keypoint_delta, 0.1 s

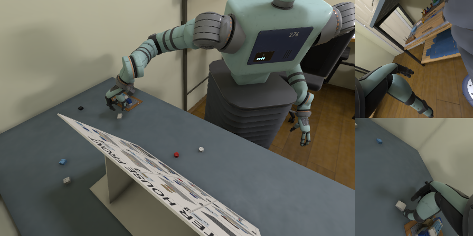R -261 447 546, 0 100 0, -100 0 3, 15, tips 13 20 104, 13 59 105, 6 37 62. L 601 715 595, 0 100 1, -12 -1 99, 81, tips 13 10 103, 18 -89 104, 3 -90 105. Base. Camera 1286, -3 68 73, 100 4 0

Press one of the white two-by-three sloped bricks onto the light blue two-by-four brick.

R500503499500500499500500499t500500500i500500500m500500499 L500500500
